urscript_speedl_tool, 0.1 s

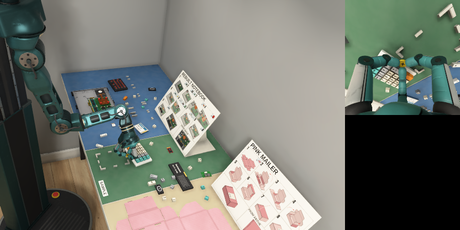R -68 1102 1067, 0 100 -1, -67 1 74, 15, tips 0 -16 136, 14 8 136, -13 8 136. Base. Camera 1139, 8 61 79, 99 -14 0

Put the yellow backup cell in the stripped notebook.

speedl(in_tool([-0.066, 0.220, -0.005, -0.01, -0.07, -0.90]), a=5)
rq_move(255)
set_thumb([0.000, 0.000, 0.000])
set_index([0.000, 0.000, 0.000])
set_middle([0.000, 0.000, 0.000])
set_base([0.000, 0.000, 0.00])
